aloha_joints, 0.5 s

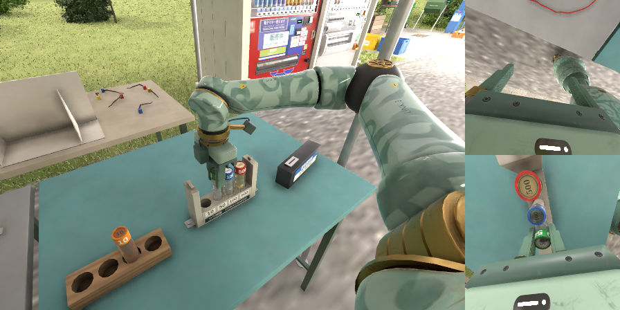R joints 113 61 -105 110 -117 100 -64, 481 -303 118, 0 1 -100, -99 15 0, 26. L joints 31 134 -14 112 164 -102 38, 338 460 323, 0 0 -100, 0 -100 0, 110. Torso joints 251. Base. Head -44 38. Camera 166 -60 499, 57 -55 -61, -69 -72 0
[0.541, 2.337, -0.238, 1.950, 2.861, -1.786, 0.670, 1.00, 1.974, 1.057, -1.835, 1.918, -2.040, 1.739, -1.115, 0.23, 0.251, 0.000, 0.000, 0.000, -0.762, 0.656]

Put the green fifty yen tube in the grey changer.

[0.542, 2.337, -0.239, 1.950, 2.861, -1.786, 0.670, 1.00, 1.944, 1.056, -1.838, 1.916, -2.048, 1.708, -1.100, 0.19, 0.251, 0.000, 0.000, 0.000, -0.761, 0.656]
